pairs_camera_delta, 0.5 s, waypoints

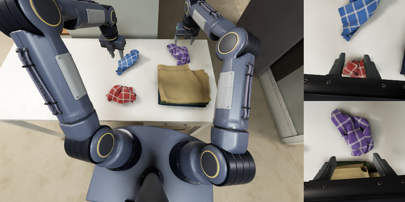R 182 -340 803, 0 28 96, 100 0 0, 80. L -182 -239 737, 0 41 91, 98 17 -8, 40. Base. Head 9 66. Camera 1557, 0 -41 -91

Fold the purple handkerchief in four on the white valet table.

R: position x=+36 y=+18 z=+17 rotation rx=-3.0 ry=-5.2 rz=-13.1 grip=-28 | L: position x=+1 y=+0 z=+0 | base forward=+0 left=+0 turn_left=+0.0 | head pan=-0.1 tilt=-0.1
